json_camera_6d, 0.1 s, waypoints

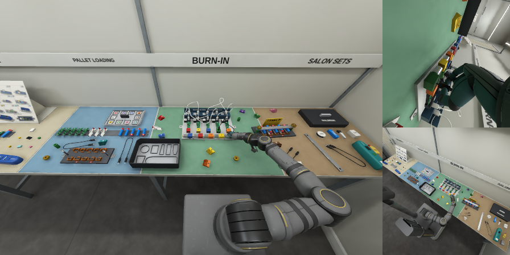R 272 33 843, -2 -31 95, -100 -3 -3, 2, tips 14 28 89, 16 47 91, 6 38 52. Base. Head 0 48. Camera 698, 0 -67 -74
{"arm": {"position": [0.272, 0.033, 0.843], "rotation": [-0.040, 0.949, 0.312, -0.999, -0.032, -0.033], "gripper": 0.002, "thumb": [0.014, 0.028, 0.089], "index": [0.016, 0.047, 0.091], "middle": [0.006, 0.038, 0.052]}, "base": [0.000, 0.000, 0.000], "head": [0.000, 0.839]}

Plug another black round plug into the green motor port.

{"arm": {"position": [0.272, 0.036, 0.847], "rotation": [-0.041, 0.950, 0.310, -0.999, -0.033, -0.033], "gripper": 0.000, "thumb": [0.020, 0.054, 0.070], "index": [0.022, 0.024, 0.070], "middle": [0.006, 0.038, 0.053]}, "base": [0.000, 0.000, 0.000], "head": [-0.008, 0.842]}
